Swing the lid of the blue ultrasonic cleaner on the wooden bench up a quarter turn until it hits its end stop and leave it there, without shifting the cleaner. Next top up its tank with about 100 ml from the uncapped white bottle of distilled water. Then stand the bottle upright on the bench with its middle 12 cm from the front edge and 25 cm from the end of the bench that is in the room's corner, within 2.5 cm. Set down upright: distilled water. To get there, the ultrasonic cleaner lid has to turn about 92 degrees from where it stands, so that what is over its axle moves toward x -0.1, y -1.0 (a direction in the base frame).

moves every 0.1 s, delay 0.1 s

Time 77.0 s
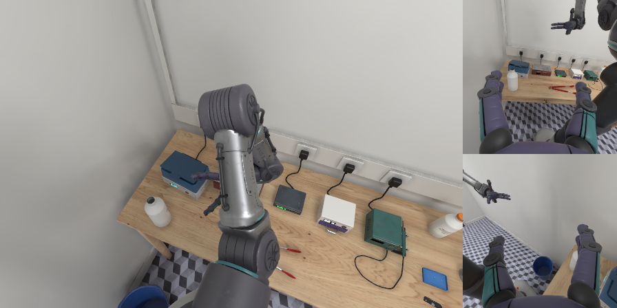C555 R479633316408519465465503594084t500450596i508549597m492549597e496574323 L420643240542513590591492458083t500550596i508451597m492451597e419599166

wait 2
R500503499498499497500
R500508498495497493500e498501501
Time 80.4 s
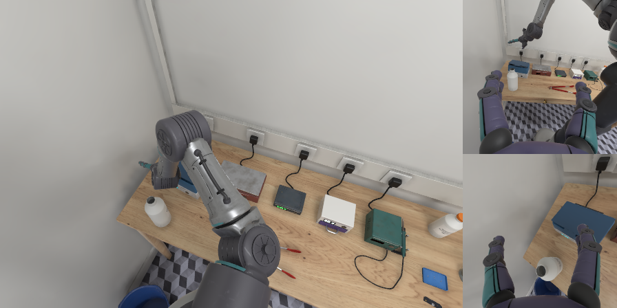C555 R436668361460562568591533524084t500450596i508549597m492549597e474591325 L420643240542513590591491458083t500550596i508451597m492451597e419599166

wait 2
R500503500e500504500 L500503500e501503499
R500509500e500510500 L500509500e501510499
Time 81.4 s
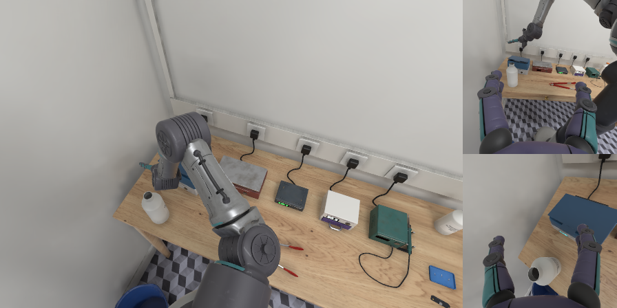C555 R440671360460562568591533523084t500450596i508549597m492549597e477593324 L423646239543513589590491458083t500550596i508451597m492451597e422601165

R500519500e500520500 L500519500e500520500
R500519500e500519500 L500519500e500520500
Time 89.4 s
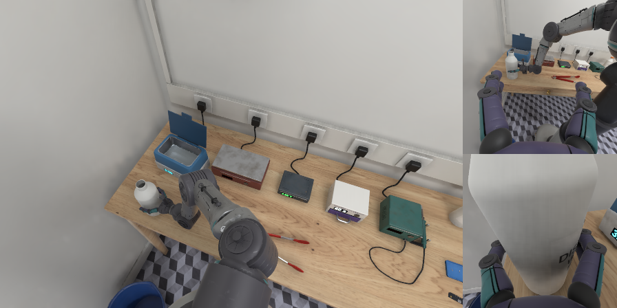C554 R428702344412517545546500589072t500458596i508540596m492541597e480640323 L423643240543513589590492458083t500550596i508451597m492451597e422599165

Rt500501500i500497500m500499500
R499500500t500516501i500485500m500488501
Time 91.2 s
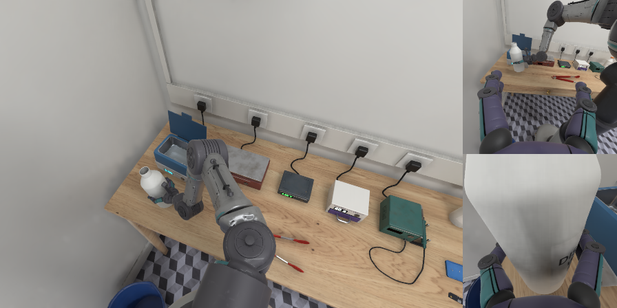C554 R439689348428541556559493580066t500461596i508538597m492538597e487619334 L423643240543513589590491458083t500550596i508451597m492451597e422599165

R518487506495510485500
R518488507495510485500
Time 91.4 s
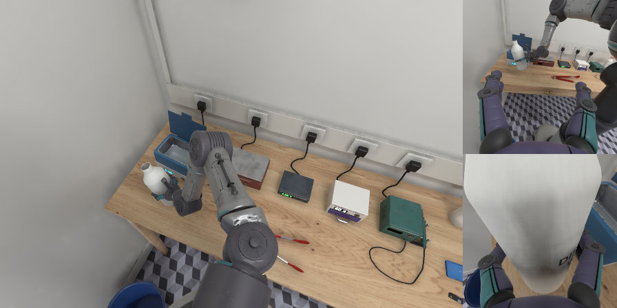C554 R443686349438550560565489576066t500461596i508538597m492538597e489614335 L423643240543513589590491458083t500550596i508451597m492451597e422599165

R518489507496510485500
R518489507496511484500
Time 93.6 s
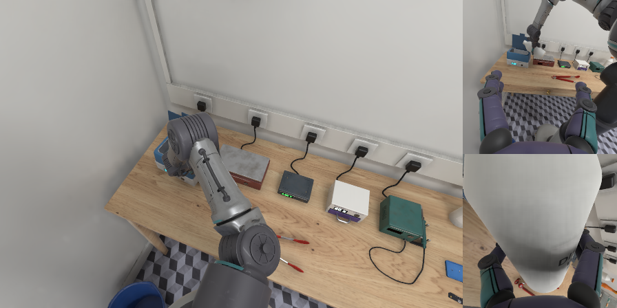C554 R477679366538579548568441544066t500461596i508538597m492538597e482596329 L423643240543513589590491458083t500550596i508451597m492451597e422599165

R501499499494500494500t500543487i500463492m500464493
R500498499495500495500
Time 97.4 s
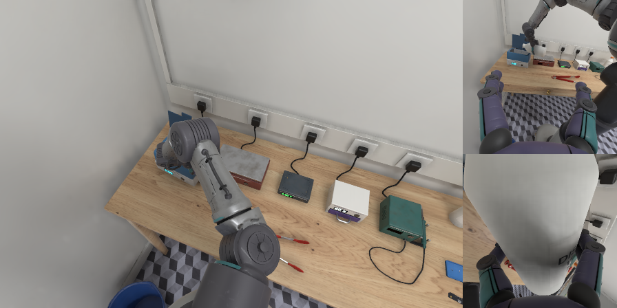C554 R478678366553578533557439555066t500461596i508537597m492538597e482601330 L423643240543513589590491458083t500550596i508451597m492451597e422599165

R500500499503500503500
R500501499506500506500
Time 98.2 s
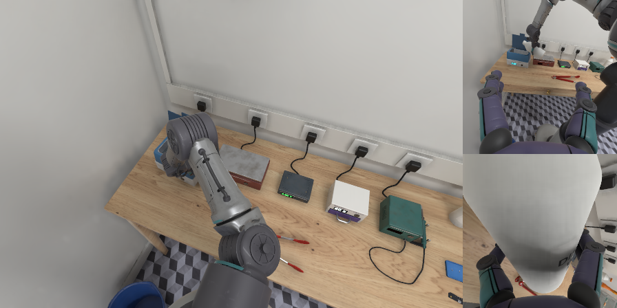C554 R476679365536579550569442543066t500461596i508537597m492538597e481595328 L423643240543513589590492458083t500550596i508451597m492451597e422599165

R487499487510498514500
R487500488510497514500
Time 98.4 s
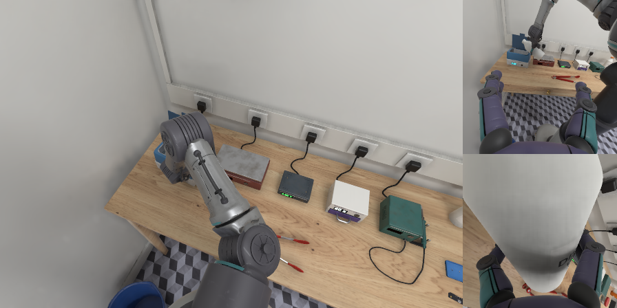C554 R473679363526578557574446540066t500461596i508537597m492538597e478594326 L423643240543513589590491458083t500550596i508451597m492451597e422599165

R487501489511497514500
R487503490511498514500
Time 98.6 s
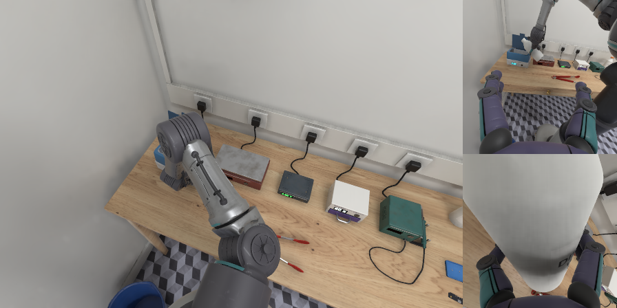C554 R470679360517576563578451538066t500461596i508537597m492538597e478593326 L423643240543513589590491458083t500550596i508451597m492451597e422599165

R486504491511498514500
R487504491511497514500
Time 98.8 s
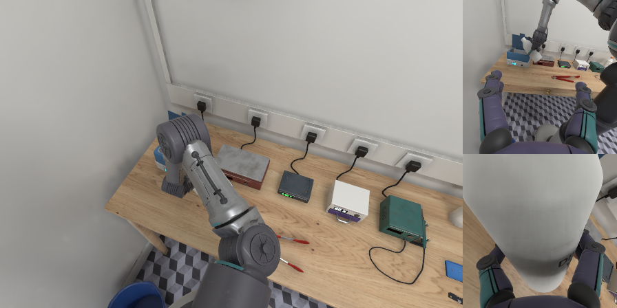C554 R467680358508572569583456535066t500461596i508537597m492538597e477595326 L423643240543513589590491458083t500550596i508451597m492451597e422599165

R487505491511497515500
R487507492511497515500
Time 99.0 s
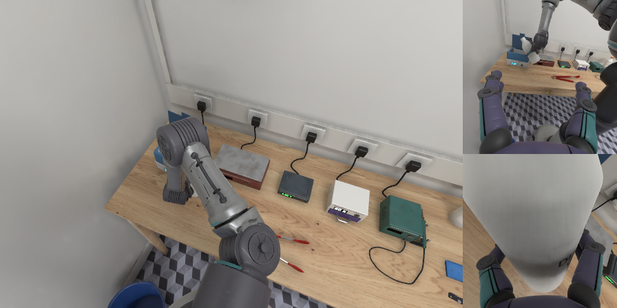C554 R464681356500566575586462534066t500461596i508537597m492538597e476598326 L423643240543513589590491458083t500550596i508451597m492451597e422599165

R488508493511497514500
R488509493510497514500
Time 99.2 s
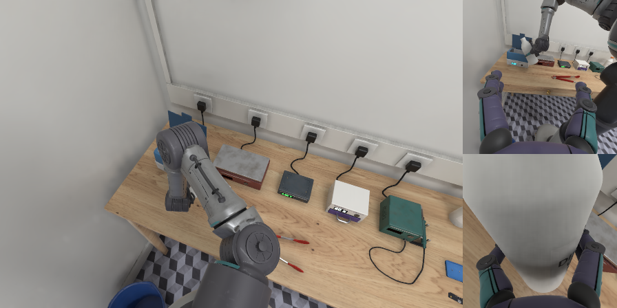C554 R461682355491559580589469533066t500461596i508537597m492538597e475602327 L423643240543513589590492458083t500550596i508451597m492451597e422599165

R489510493510498514500
R489510494511498514500
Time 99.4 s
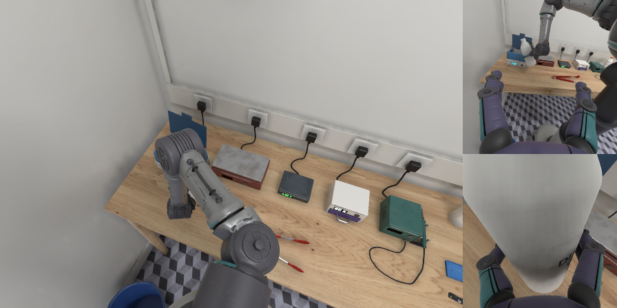C554 R458684354483551584592476533066t500461596i508537597m492538597e473608326 L423643240543513589590491458083t500550596i508451597m492451597e422599165

R489511495511497514500
R490512495511497514500
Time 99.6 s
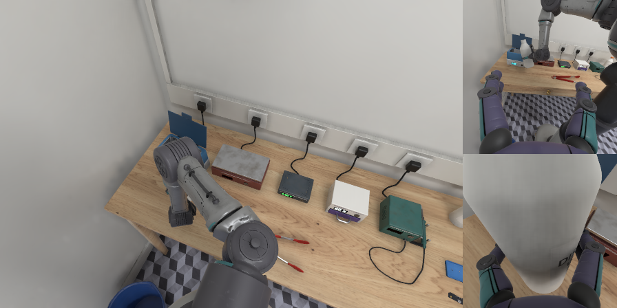C554 R456686352477542588593483532066t500461596i508537597m492538597e471614325 L423643240543513589590491458083t500550596i508451597m492451597e422599165

R491514495511497513500
R490515495510497512500
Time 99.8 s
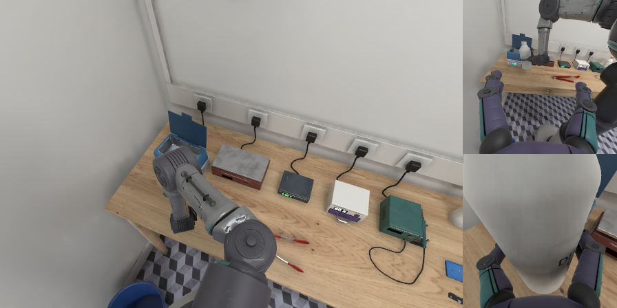C554 R453689351471532590594491533066t500461596i508538597m492538597e470621323 L423643240543513589590491458083t500550596i508451597m492451597e422599165

R491517496506498509500
R492519497503499505500
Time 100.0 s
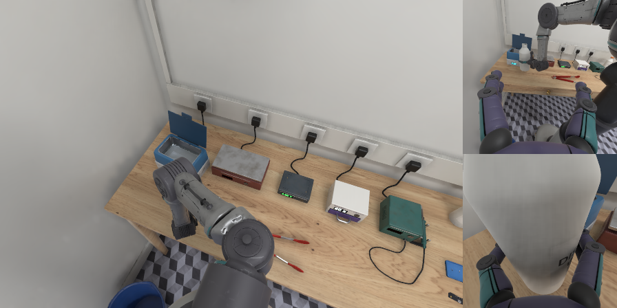C554 R451692350467522592594497535066t500461596i508538597m492538597e468628320 L423643240543513589590491458083t500550596i508451597m492451597e422599165

R495518498502500502500
R498514499
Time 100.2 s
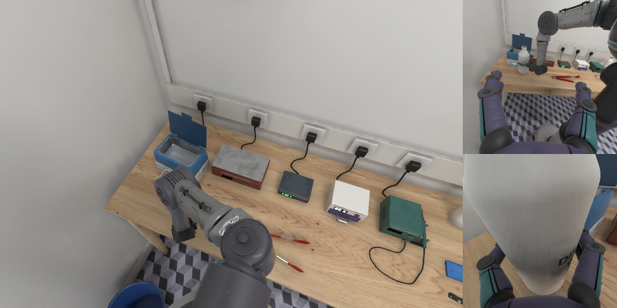C554 R449696350465518592594500535066t500461596i508538597m492538597e468633318 L423643240543513589590491458083t500550596i508451597m492451597e422599165

R499511499
R500508500
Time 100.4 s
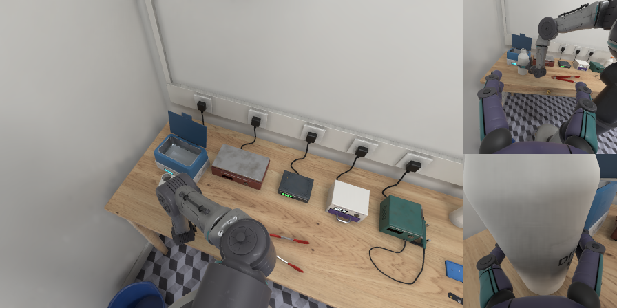C554 R448699350465517592594500535066t500461596i508538597m492538597e469637316 L423643240543513589590491458083t500550596i508451597m492451597e422599165

R501504500
hold
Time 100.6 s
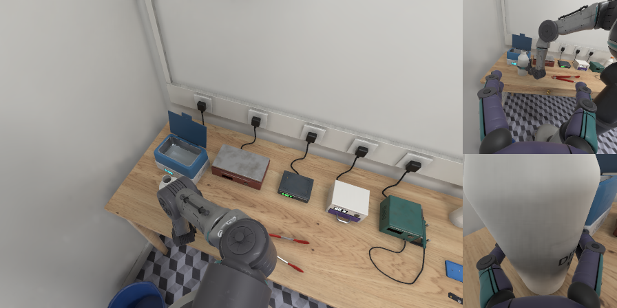C554 R448702350465517592594500535066t500461596i508538597m492538597e469639315 L423643240543513589590491458083t500550596i508451597m492451597e422599165

hold
R500500500t500524498i500480499m500481499
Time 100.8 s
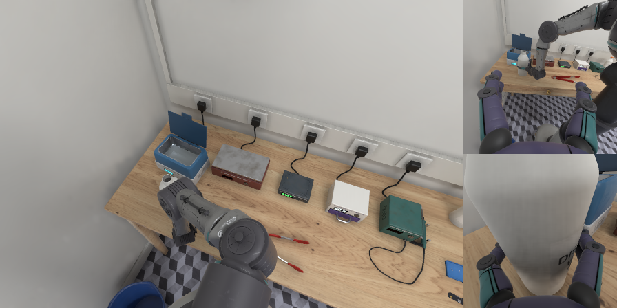C554 R448702350465517592594500535066t500461596i508538597m492538597e469639315 L423643240543513589590492458083t500550596i508451597m492451597e422599165

Rt500501500i500500501m500500501
Rt500499500i500501500m500501500
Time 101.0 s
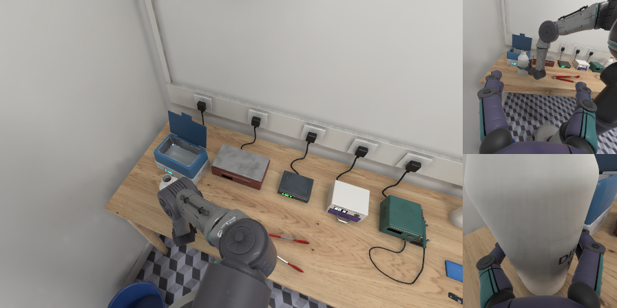C554 R448702350465517592594500535067t500461596i508538596m492538597e469639315 L423643240543513589590491458083t500550596i508451597m492451597e422599165

hold
Rt500499500
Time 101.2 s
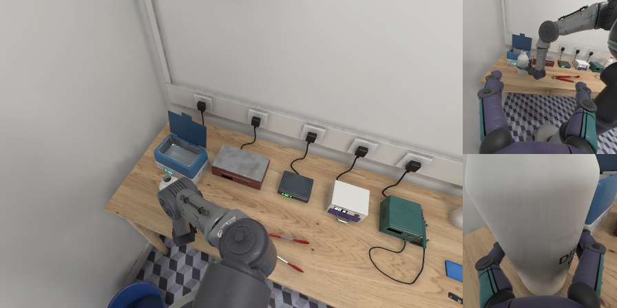C554 R448702350465517592594500535070t500459595i508540597m492540597e469639315 L423643240543513589590492458083t500550596i508451597m492451597e422599165

Ri500500501m500500501
Rt500496500i500504500m500504500
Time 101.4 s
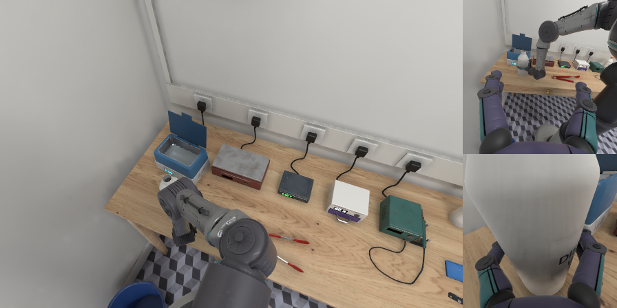C554 R448702350465517592594500535071t500458595i508540596m492540597e469639315 L423643240543513589590491458083t500550596i508451597m492451597e422599165

Rt500493500i500508500m500508500
Rt500492500i500508500
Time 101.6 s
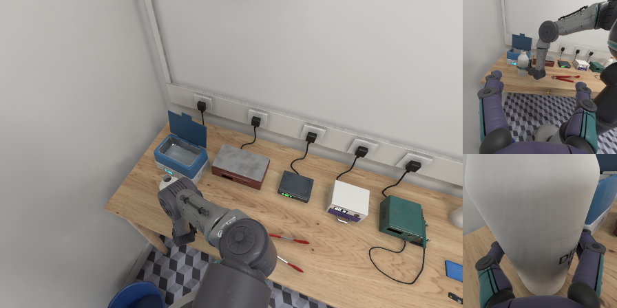C554 R448702350465517592594500535074t500457595i508541597m492542597e469639315 L423643240543513589590492458083t500550596i508451597m492451597e422599165

hold
hold
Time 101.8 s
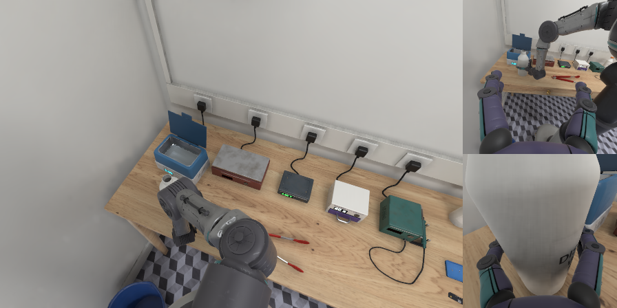C554 R448702350465517592594500535084t500451595i508548597m492548597e469639315 L423643240543513589590492458083t500550596i508451597m492451597e422599165

Rt500500501m500501500
R501500498
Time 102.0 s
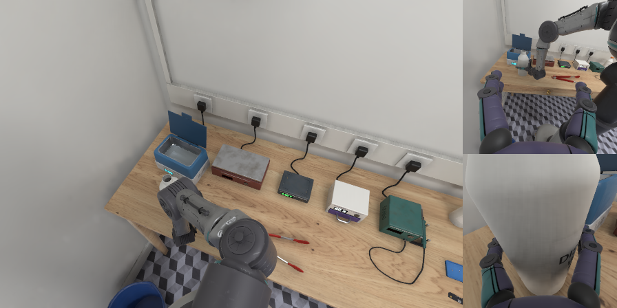C554 R448702350465517592594500535084t500449595i508550597m492549597e469639315 L423643240543513589590492458083t500550596i508451597m492451597e422599165

R502499494
R505498487t500501500
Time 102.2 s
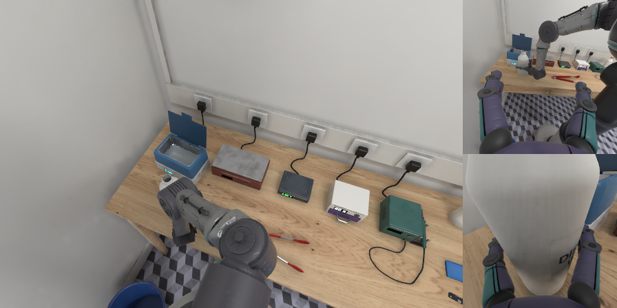C554 R448702349465517592594500535084t500449596i508550597m492550597e469639315 L423643240543513589590492458083t500550596i508451597m492451597e422599165

R508496480499500500500
R510494474496500499500
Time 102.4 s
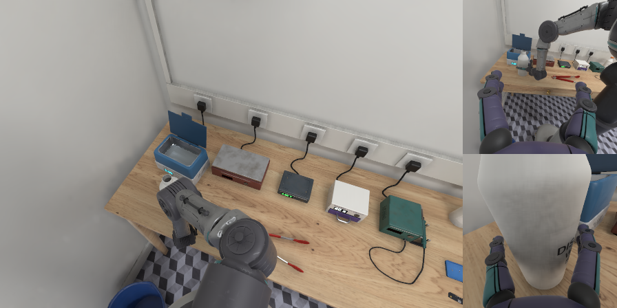C554 R449702347465517592594500535084t500450596i508550597m492550597e469639315 L423643240543513589590492458083t500550596i508451597m492451597e422599165

R511491470492500497500
R512488469489500496500
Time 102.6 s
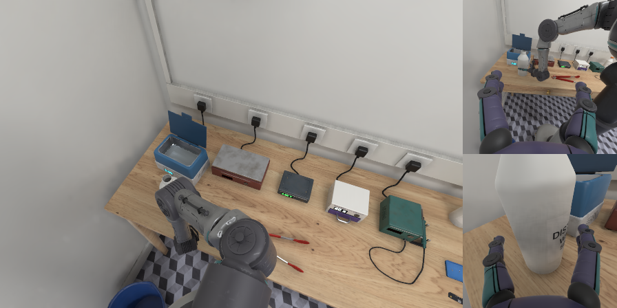C554 R451700341465520592594500535084t500450596i508549597m492550597e468638315 L423643240543513589590492458083t500550596i508451597m492451597e422599165

R512487471486500495500
R510488474486500495500e495480504
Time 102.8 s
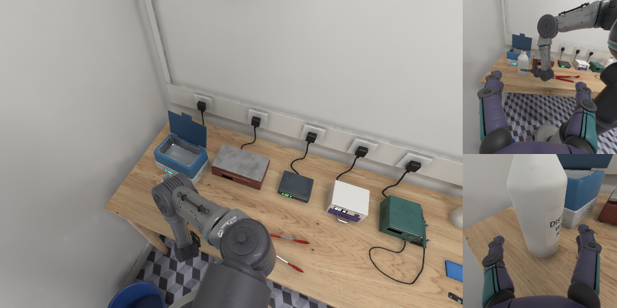C554 R454698335466528590594500535084t500450596i508549597m492550597e466634316 L423643240543513589590492458083t500550596i508451597m492451597e422599165

R509489477487500495500
R507491482490500496500
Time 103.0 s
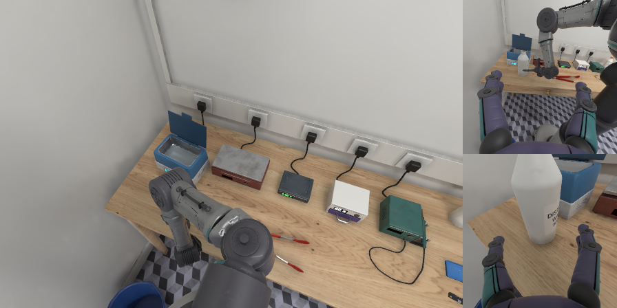C554 R456696329467539586594501535084t500450596i508549597m492550597e466630317 L423643240543513589590492458083t500550596i508451597m492451597e422599165

R505494488493500497500
R503497493
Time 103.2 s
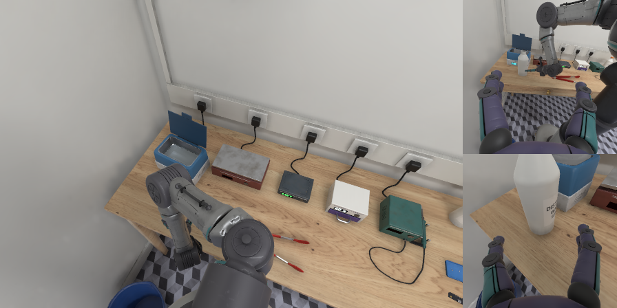C554 R458694325469547583594500535084t500450596i508549597m492550597e465626318 L423643240543513589590492458083t500550596i508451597m492451597e422599165

hold
hold
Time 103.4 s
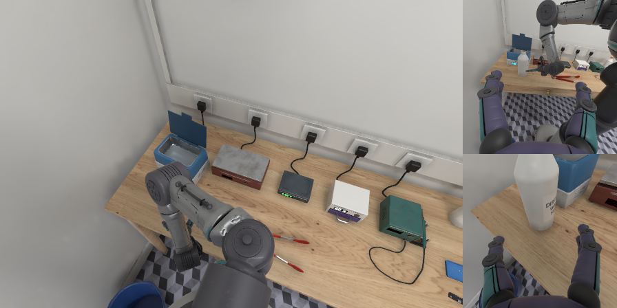C554 R458693323469549581594500535084t500450596i508549597m492550597e465625318 L423643240543513589590492458083t500550596i508451597m492451597e422599165

hold
hold
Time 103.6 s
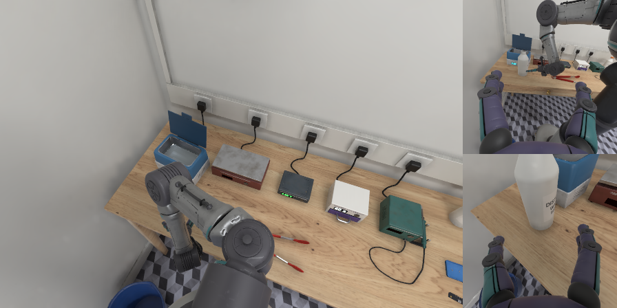C554 R459693323469549581594500535084t500450596i508549597m492550597e465625318 L423643240543513589590492458083t500550596i508451597m492451597e422599165

hold
hold
